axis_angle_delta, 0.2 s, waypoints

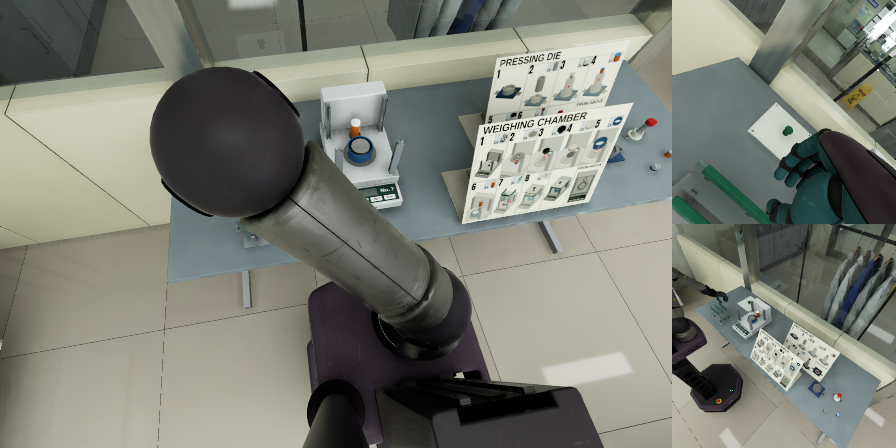R 482 256 196, 4 1 -100, 99 16 4, 21, tips 15 29 124, 21 65 126, 4 65 125, -12 65 122, -28 67 109. Base. Camera 2 146 845, 42 -7 -90, -16 -99 0

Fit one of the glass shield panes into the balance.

position: -1.2 1.6 -2.2; rotation: 0.00 0.17 0.99 0.4; gripper: 2.1; thumb: 0.0 0.0 0.0; index: 0.0 0.0 0.0; middle: 0.0 0.0 0.0; ring: 0.0 0.0 0.0; little: 0.0 0.0 0.0
base: 0.0 0.0 0.0
